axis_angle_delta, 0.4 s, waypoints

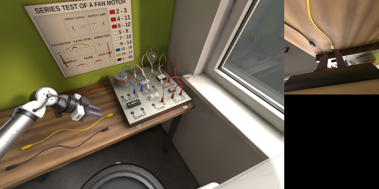R 642 44 63, 5 -62 -79, 100 8 0, 24. Base. Camera 244 -28 569, 63 -24 -74, -35 -94 0

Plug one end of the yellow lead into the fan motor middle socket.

position: 0.6 -3.8 -2.9; rotation: -1.00 -0.09 0.00 10.2
base: 0.0 0.0 0.0
